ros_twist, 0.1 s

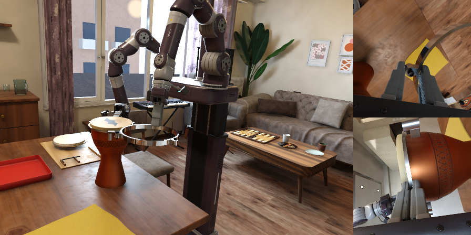R 402 -83 263, 62 79 -1, -1 -1 -100, 5. L 416 244 329, 24 20 -95, 71 64 32, 26. Base. Camera 945 935 575, -65 -72 -24, -75 65 8

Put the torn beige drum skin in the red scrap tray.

right_twist: {linear: {x: 0.012, y: -0.007, z: 0.074}, angular: {x: 0.00, y: 0.03, z: -0.04}}
right_gripper: {position: 0.000}
left_twist: {linear: {x: 0.000, y: 0.000, z: 0.000}, angular: {x: 0.00, y: 0.00, z: 0.00}}
left_gripper: {position: 0.000}
cmd_vel: {linear: {x: 0.000, y: 0.000}, angular: {z: 0.00}}
